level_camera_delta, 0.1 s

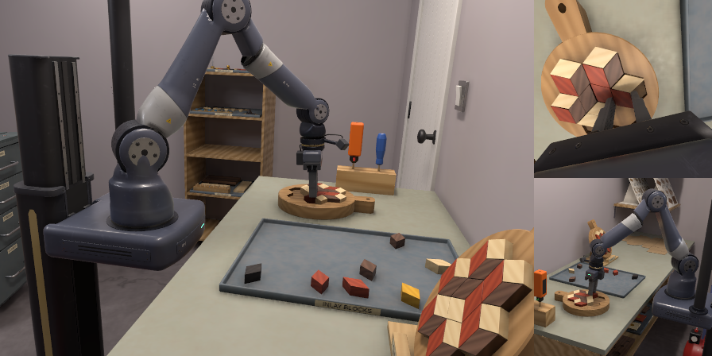R 143 342 1118, 7 100 -1, -17 0 -99, 32. Base. Camera 404, 1 27 96, 100 -4 0

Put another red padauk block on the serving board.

R500488497500500500512 B500500500
